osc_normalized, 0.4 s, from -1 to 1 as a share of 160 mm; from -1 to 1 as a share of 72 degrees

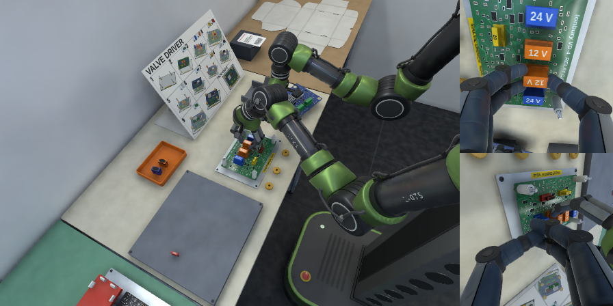R 499 -107 71, 0 64 -77, 0 77 64, 0, tips 0 1 139, 12 0 144, -12 0 144. L 527 -11 32, -2 1 -100, 100 -1 -2, 22, tips 0 20 145, 12 -19 146, -12 -20 146. Base. Camera 283 507 766, 30 -50 -81, -88 -46 -5

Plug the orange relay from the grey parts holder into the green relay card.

[0.000, 0.000, 0.000, 0.000, 0.000, 0.000, 1.00, 0.000, -0.129, 0.078, 0.000, 0.110, 0.062, 0.000, 0.112, 0.062, 0.000, 0.000, -0.027, 0.000, 0.000, 0.000, 0.88, 0.000, 0.000, 0.000, 0.000, 0.000, 0.000, 0.000, 0.000, 0.000, 0.000, 0.000, 0.000]
